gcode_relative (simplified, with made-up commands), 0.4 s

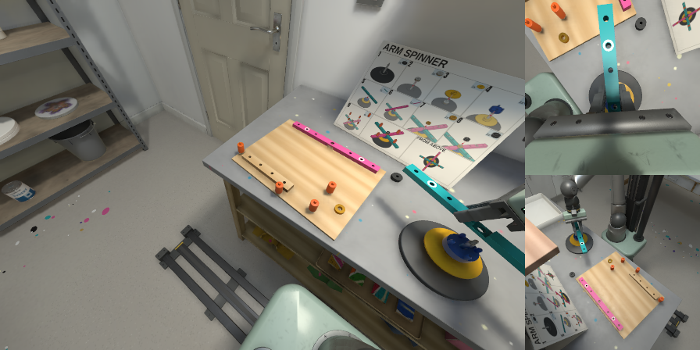R 380 -13 148, 15 28 -95, 88 -47 0, 23. Base. Camera -8 196 492, 49 38 -78, 61 -79 0

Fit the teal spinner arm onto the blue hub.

G91 G1 X-1.0 Y-9.8 Z-12.1 A0.0 B0.3 C-0.6 S13.3
